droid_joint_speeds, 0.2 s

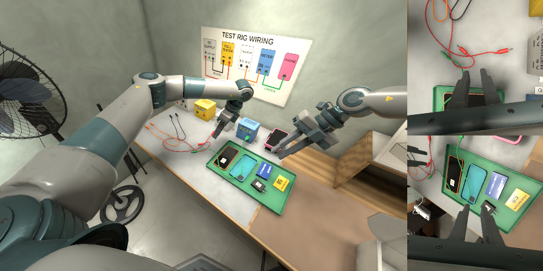R joints 116 33 -128 103 -41 48 43, 570 -88 1019, -15 48 -87, -9 -88 -47, 25. L joints 88 22 -96 81 -96 102 141, 662 184 936, -9 32 -94, 98 -12 -13, 24. Torso joints 723. Base. Head 23 44. Camera 133 32 1453, 66 28 -69, 39 -92 0

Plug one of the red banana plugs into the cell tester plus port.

[0.03, 0.00, 0.00, 0.00, 0.02, 0.02, 0.00, 0.80, 0.26, -0.23, -0.76, -0.48, 0.55, -0.01, 1.04, 0.81, -0.016, 0.000, 0.000, 0.00, 0.00, 0.00]
